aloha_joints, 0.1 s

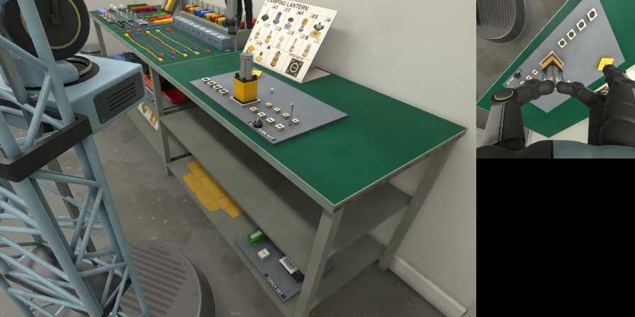R joints 16 18 -2 119 2 38 -29, 593 -165 1048, 7 -1 -100, 98 18 6, 1, tips 0 -14 157, 30 95 176, 0 11 159, -30 95 176. Torso joints 536. Camera -335 -523 1288, 75 27 -60, 36 -93 2
[0.276, 0.321, -0.035, 2.084, 0.034, 0.670, -0.513, 0.01, 0.000, -0.014, 0.157, 0.030, 0.095, 0.176, 0.000, 0.011, 0.159, -0.030, 0.095, 0.176, 0.536]

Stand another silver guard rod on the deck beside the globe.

[0.276, 0.379, -0.035, 2.101, 0.040, 0.594, -0.509, 0.00, 0.000, -0.009, 0.155, 0.030, 0.095, 0.176, 0.000, 0.003, 0.155, -0.030, 0.094, 0.176, 0.536]
